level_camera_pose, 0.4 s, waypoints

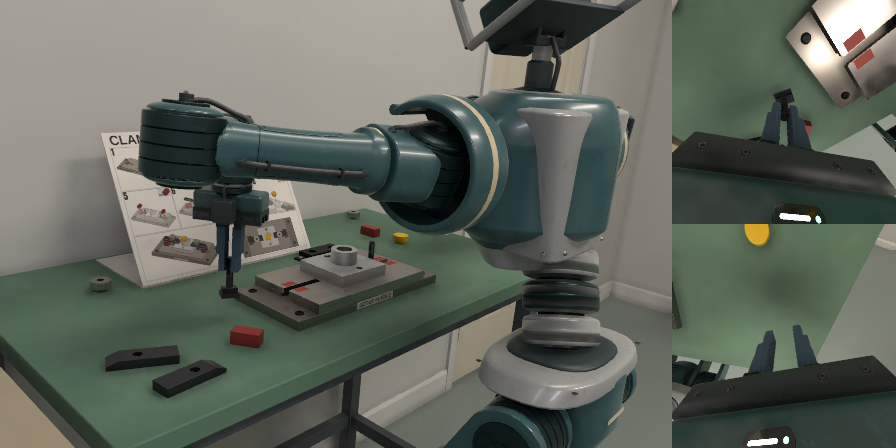R 321 301 1424, 0 100 0, 29 0 96, 26. L -150 332 944, 0 100 0, 98 0 -18, 11. Base. Camera 431, 2 26 97, 100 -7 0
R580575606500600500529500596026 L462583486500600500598500482011 B500500500

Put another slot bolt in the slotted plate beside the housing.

L479585496500600500598500521000
